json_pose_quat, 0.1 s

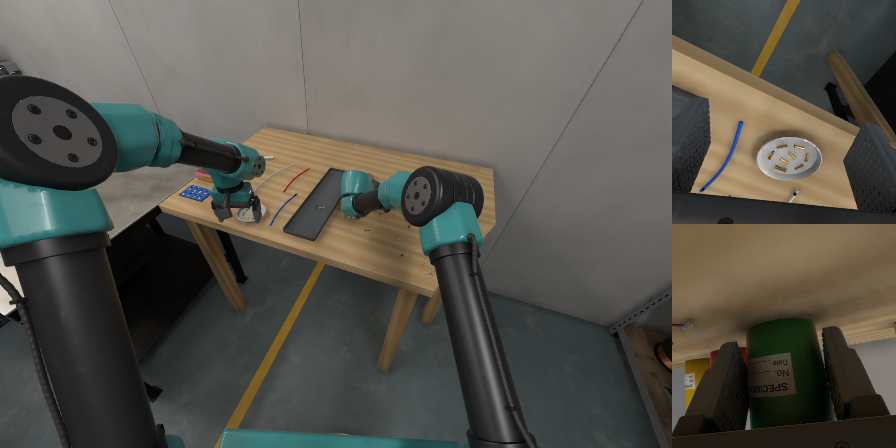R 852 -121 30, 52 -51 -69, 70 71 1, 51. L 619 307 137, 0 0 -100, 0 100 0, 94. Camera 52 4 656, 72 3 -69, 4 -100 0
{"right": {"position": [0.852, -0.121, 0.030], "rotation": [0.365, 0.352, 0.850, -0.146], "gripper": 0.051}, "left": {"position": [0.619, 0.307, 0.137], "rotation": [0.000, 0.000, 1.000, -0.001], "gripper": 0.094}}

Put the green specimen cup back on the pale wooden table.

{"right": {"position": [0.852, -0.121, 0.029], "gripper": 0.068}}
